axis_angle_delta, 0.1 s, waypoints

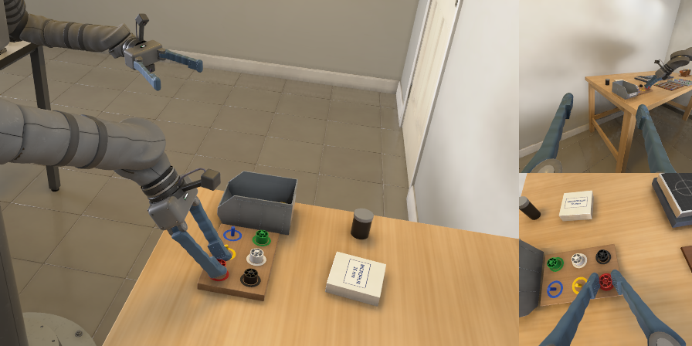R 626 -332 43, 56 -9 -82, -15 -99 0, 23. L 474 247 154, 75 -66 -7, -66 -74 -12, 124. Camera 661 -1083 690, 3 85 -52, 100 2 8

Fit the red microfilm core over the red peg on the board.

right position: 0.0 0.0 -0.7; rotation: 0.03 0.12 -0.99 0.5; gripper: 1.4
